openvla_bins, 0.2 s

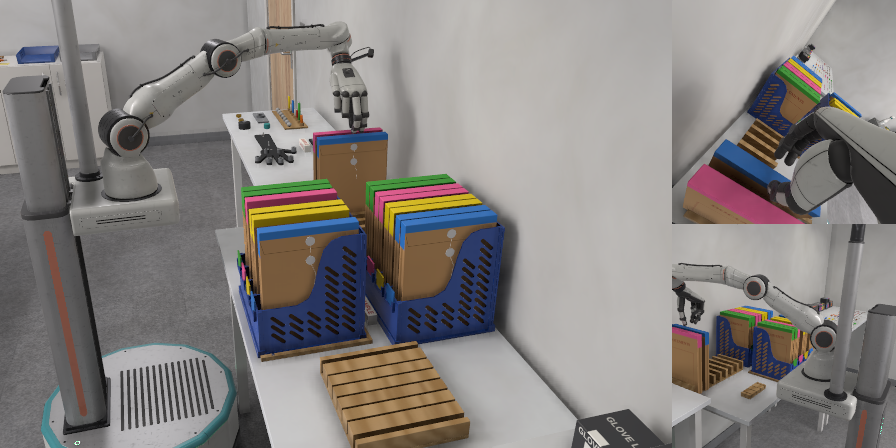R 62 -322 2103, 0 91 42, 27 40 -87, 37, tips 21 38 177, 34 95 178, 9 96 178, -14 57 94, -31 56 84. Base. Camera 958, 0 -91 -42

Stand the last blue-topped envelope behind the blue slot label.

126 135 132 128 128 128 68 128 128 128 128 128 128 128 128 128 128 128 128 128 128 128 128 128 128
